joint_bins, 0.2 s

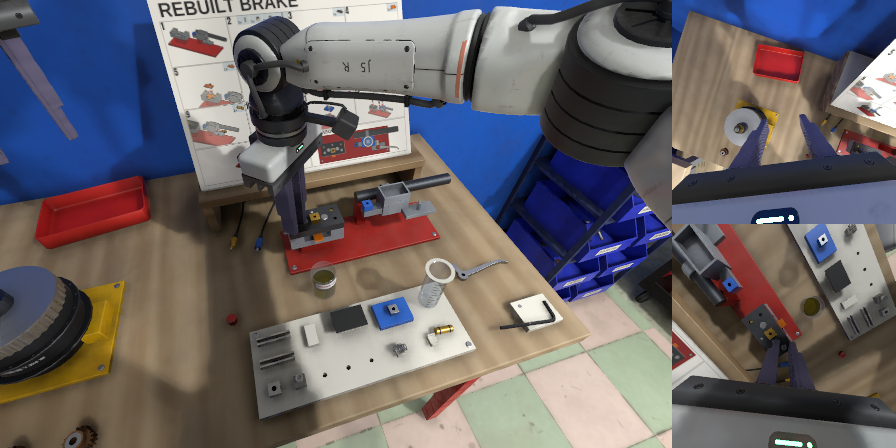R joints 101 -6 -106 60 -72 81 -1, 503 69 96, 0 0 -100, -90 44 0, 16. L joints 124 58 -97 103 -82 107 -92, 455 341 286, 18 18 -97, 70 -71 0, 58. Torso joints 334. Base. Head 0 48. Camera 149 0 482, 67 0 -74, 0 -100 0

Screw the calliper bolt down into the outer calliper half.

124 128 135 126 121 133 42 33 128 128 128 128 128 128 128 115 128 128 128 128 128 128
